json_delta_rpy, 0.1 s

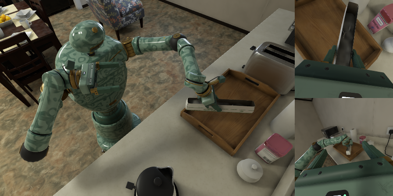R 436 -48 369, 58 81 -7, 81 -59 -1, 110. L 711 295 116, 49 41 -77, 66 -75 1, 47. Camera 853 -238 796, -48 38 -79, 68 73 -6

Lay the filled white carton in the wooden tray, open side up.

{"left": {"position": {"x": 3.2, "y": 17.9, "z": -0.3}, "rotation": {"roll": -0.1, "pitch": 0.3, "yaw": 4.3}, "grip": 0.41}}
